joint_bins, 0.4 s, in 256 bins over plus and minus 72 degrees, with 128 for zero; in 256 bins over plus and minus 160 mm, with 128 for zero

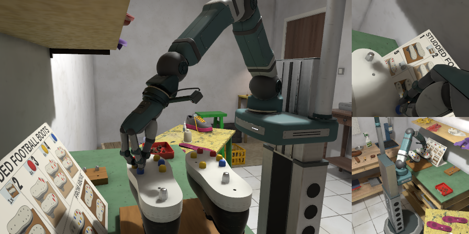R joints -32 35 95 13 0, 587 353 205, 1 1 -100, 84 54 1, 0, tips 16 41 123, 24 49 125, 6 47 123. Torso joints 714. Base. Camera 638 882 409, -24 -95 -19, -97 24 1

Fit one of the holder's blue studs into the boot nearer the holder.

128 121 128 134 128 1 128 128 128 128 128 128 128 128 128 128 128 128 128
